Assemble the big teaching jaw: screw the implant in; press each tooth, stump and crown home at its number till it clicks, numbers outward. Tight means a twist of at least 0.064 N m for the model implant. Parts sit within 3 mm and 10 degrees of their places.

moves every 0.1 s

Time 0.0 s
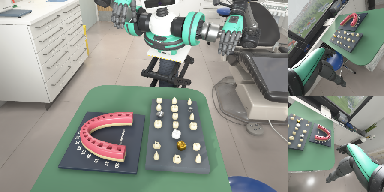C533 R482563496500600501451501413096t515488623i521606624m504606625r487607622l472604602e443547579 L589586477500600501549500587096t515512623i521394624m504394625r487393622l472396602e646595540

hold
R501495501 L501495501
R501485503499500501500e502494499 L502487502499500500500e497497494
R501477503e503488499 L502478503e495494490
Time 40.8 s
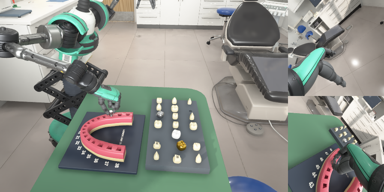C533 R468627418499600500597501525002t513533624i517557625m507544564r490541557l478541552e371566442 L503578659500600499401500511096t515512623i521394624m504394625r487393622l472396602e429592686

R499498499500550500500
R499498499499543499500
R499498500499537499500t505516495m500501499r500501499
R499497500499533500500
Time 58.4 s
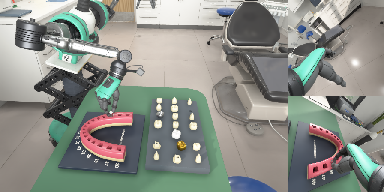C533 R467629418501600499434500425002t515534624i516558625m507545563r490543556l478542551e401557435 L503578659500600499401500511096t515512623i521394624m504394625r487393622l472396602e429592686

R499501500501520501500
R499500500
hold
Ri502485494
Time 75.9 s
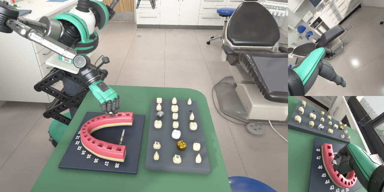C533 R468629417500600500583500444003t507533624i516559625m506544563r490541557l478541551e372545450 L503578659500600499401500511096t515512623i521394624m504394625r487393622l472396602e429592686

Rt502494500i500506500m500500502r500500502l501500501
Rt505490500i500513499m500498504l500500503
Rt506492501i499511500m500499506r500500504l500499503
Rm500500506r500499504l501498505
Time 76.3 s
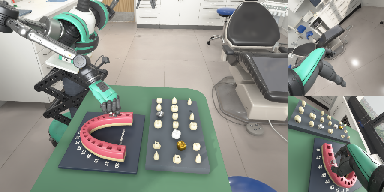C533 R467629417500600500583500444017t512524624i516570625m507542568r490541560l478541554e372545450 L503578659500600499401500511096t515512623i521394624m504394625r487393622l472396602e429592686

Rt503498500m500501506l501499504
Rr500500502l501499504
R500498500r500500502l500500502
R500492500t501500500m500500501r500500502l500500502
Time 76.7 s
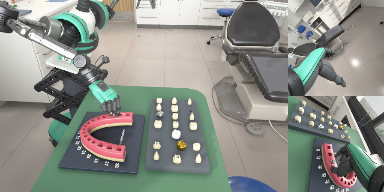C533 R468628417500600500583500444020t514522624i515571625m507543573r491540564l479539559e372545450 L503578659500600499401500511096t515512623i521394624m504394625r487393622l472396602e429592686

R504486499500498500500r500500502
R517485498500495500500
R532489496500492500500r500500501
R545495494500490500500
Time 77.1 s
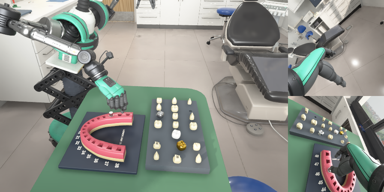C533 R474623417500600500586500449020t515522624i515571625m507543574r491540565l479539560e375547447 L502578659500600499401500511096t515512623i521394624m504394625r487393622l472396602e429592686

R552498493500489500500
R555500493500488500500
R556500493500487499500
R556501492499487499500
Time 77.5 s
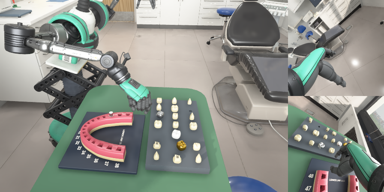C533 R499623413500600501594501466020t515522624i515571625m507543574r491540566l479539560e390561435 L503578659500600499401500511096t515512623i521394624m504394625r487393622l472396602e429592686

R556502492499487499500
R555504492499488499500
R553505492499488499500
R547506494499490500500e557547510
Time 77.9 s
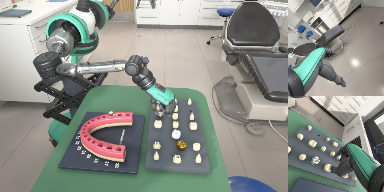C533 R520625410500600501598500483020t515522624i515571625m507543574r491540566l479539560e412587432 L503578659500600499401500511096t515512623i521394624m504394625r487393622l472396602e429592686

R539506496499491500500e549526512
R527506497499494499500
R516506498499496499500
R507504498
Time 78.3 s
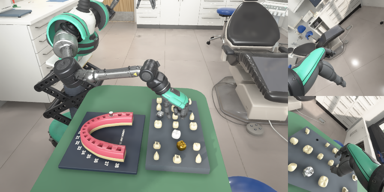C533 R530628409500600501600500490020t515522624i515571625m507543574r491540566l479539560e428594436 L503578659500600499401500511096t515512623i521394624m504394625r487393622l472396602e429592686

hold
hold
R500499500
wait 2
R500498500
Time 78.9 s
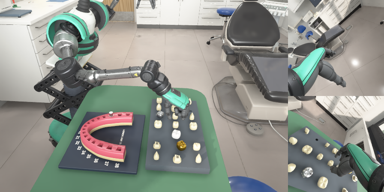C533 R531629409500600500600500491020t515522624i515571625m507543574r491540566l479539560e428595436 L503578659500600499401500511096t515512623i521394624m504394625r487393622l472396602e429592686

hold
hold
R500500501
hold
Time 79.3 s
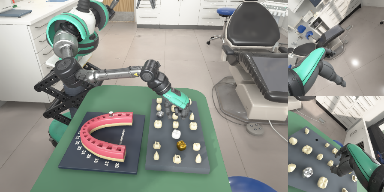C533 R531628409500600500600500491020t515522624i515571625m507543574r491540566l479539560e428594436 L503578659500600499401500511096t515512623i521394624m504394625r487393622l472396602e429592686

R500501500
R500504499
R500508498
R500512499
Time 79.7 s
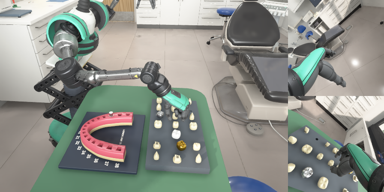C533 R531630408500600500600500490020t515522624i515571625m507543574r491540566l479539560e428595436 L503578659500600499401500511096t515512623i521394624m504394625r487393622l472396602e429592686

R500514499
R500513500
R500509500
R499505500
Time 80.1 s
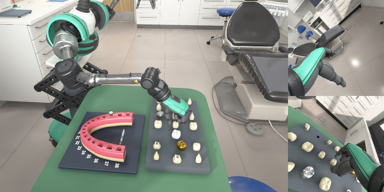C533 R531635408500600500600500490020t515522624i515571625m507543574r491540566l479539560e428596436 L503578659500600499401500511096t515512623i521394624m504394625r487393622l472396602e429592686

hold
R500500500
Rt500502500i500497500
Rt500504500i500495500
hold
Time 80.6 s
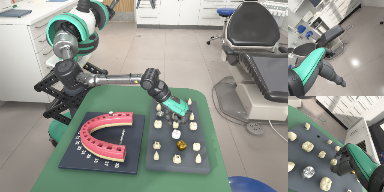C533 R531636408500600500600500490015t515525624i515568625m507543574r491540566l479539560e428597436 L503578659500600499401500511096t515512623i521394624m504394625r487393622l472396602e429592686

Rt500503500i500495500
Rt500503500i500495500
Rt500503500i500495500
Rt500503500i500495500
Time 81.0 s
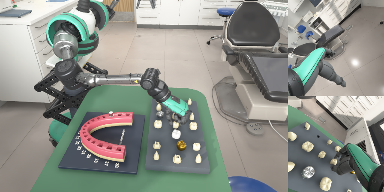C533 R531636408500600500600500490010t515528624i515563626m507543574r491540566l479539560e428597436 L503578659500600499401500511096t515512623i521394624m504394625r487393622l472396602e429592686

Rt500504500i501495500
Ri501495498
Rt501511497i502489496m500500498r499501498l500500498
Rt502519494i503482493m500500497r500500497l501500497
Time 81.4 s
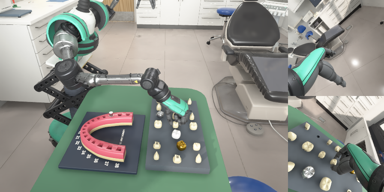C533 R531636408500600500600500490008t515529624i516560625m507543573r490540564l479539559e428597436 L503578659500600499401500511096t515512623i521394624m504394625r487393622l472396602e429592686

Rt502520493m500500497r500500497
R500499500t502520494i503481493m500500497r500500497l501501497
R500498500m500500497r500500497
R500495500m500500497r500500497l500500498
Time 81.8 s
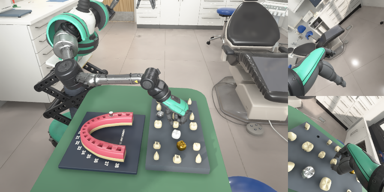C533 R531635408500600500600500490007t516530624i516561625m507543569r490540561l479540555e428597436 L503578659500600499401500511096t515512623i521394624m504394625r487393622l472396602e429592686

R500489500m500500497r500500497l500500498
R499481500500499500500
R495472499500496500500m500500497r500501498l500501498
R488465496500492500500
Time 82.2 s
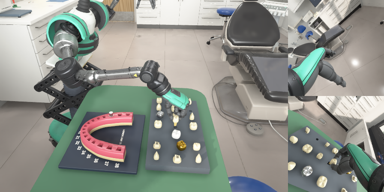C533 R530627408500600500600500494007t516530624i516561625m507544565r490541558l479541553e428595436 L503578659500600499401500511096t515512623i521394624m504394625r487393622l472396602e429592686

R473465491500487500500
R458471487500483500500m500501498r499501499l500501498
R449482485500482500500
R445490484501482501500
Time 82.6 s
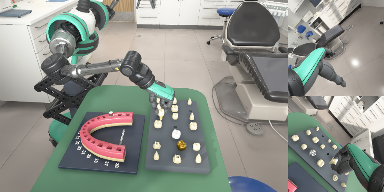C533 R513616403501600499599500517007t516530624i516561625m507545563r490542557l478542551e419589433 L503578659500600499401500511096t515512623i521394624m504394625r487393622l472396602e429592686

R444496484501482501500m500501499r500501499
R444498484501481501500
R444499484501481500500
R444499484501482500500
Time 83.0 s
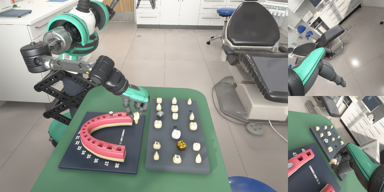C533 R490616396500600500591500541008t516530624i516561625m507545562r490542556l478542551e404576431 L503578659500600499401500511096t515512623i521394624m504394625r487393622l472396602e429592686

R443500483501482500500
R443501483501482501500
R444501483501482501500
R446502484500483501500
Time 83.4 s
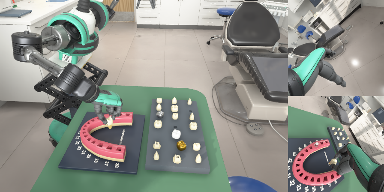C533 R468616390501600500578500563008t516530624i516561625m507545562r490542556l478542551e396567433 L503578659500600499401500511096t515512623i521394624m504394625r487393622l472396602e429592686

R452504486500484500500
R460506488501487501500
R472509492501490501500
R484510496500494501500
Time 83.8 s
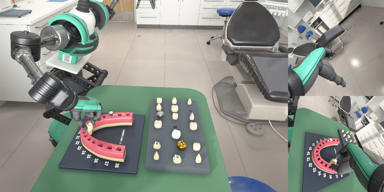C533 R454618385501600500566499575008t516530624i516561625m507545562r490542556l478542551e395567433 L503578659500600499401500511096t515512623i521394624m504394625r487393622l472396602e429592686

R493507498500497501500
hold
R499501500
hold
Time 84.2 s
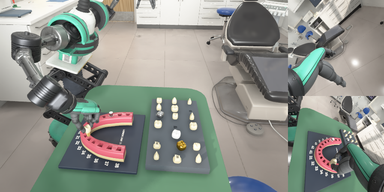C533 R453620385500600500565500576008t516530624i516561625m507545562r490542556l478542551e395568433 L503578659500600499401500511096t515512623i521394624m504394625r487393622l472396602e429592686

hold
R500505500500501500500
R500510500500502500500t503519494r500501500
R499510500
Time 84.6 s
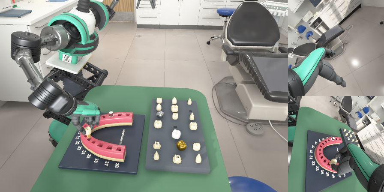C533 R453622385500600500566500575008t516530624i516561625m507545562r490543556l478542551e395568433 L503578659500600499401500511096t515512623i521394624m504394625r487393622l472396602e429592686

R499507500500501500500
R500505500
R500504500
R500503500
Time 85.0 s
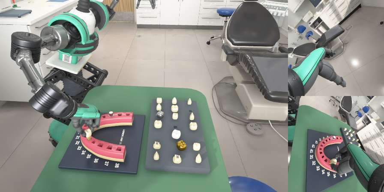C533 R453624385500600500567500574008t516530624i516561625m507545562r490543556l478542551e395568433 L503578659500600499401500511096t515512623i521394624m504394625r487393622l472396602e429592686

hold
hold
hold
R500503500
R500507500
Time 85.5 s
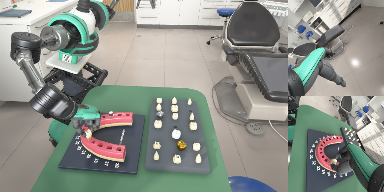C533 R453625385500600500567500574008t516530624i516561625m507545562r490543556l478542551e395568433 L503578659500600499401500511096t515512623i521394624m504394625r487393622l472396602e429592686

R500510500
R500510500
R500510501
R500509501
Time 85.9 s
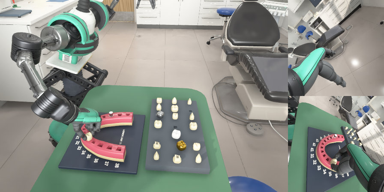C533 R453628385500600500567500574008t516530624i516561625m507545562r490543556l478542551e395569433 L503578659500600499401500511096t515512623i521394624m504394625r487393622l472396602e429592686

R500512500
R500514500
hold
Rt501519494
R500509500
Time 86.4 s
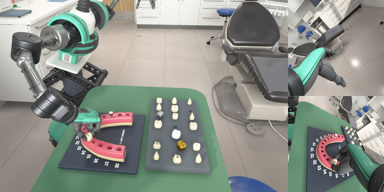C533 R453629385501600499567500574008t515530624i516560625m507545562r490543556l478542551e395569433 L502578659500600499401500511096t515512623i521394624m504394625r487393622l472396602e429592686

R500504500
R500500500
R500497500
R500497500
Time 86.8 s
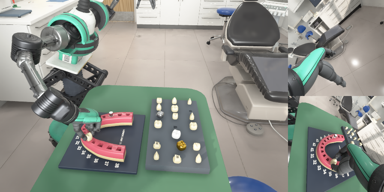C533 R453628385500600500567500574008t515530624i516560625m507545562r490543556l478542551e395569433 L503578659500600499401500511096t515512623i521394624m504394625r487393622l472396602e429592686

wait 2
Rt501514496i502485495
Rt500505499i500495499
Rt500499500i500501500
R500498501t500499500i500501500
Rt500498500i500501500
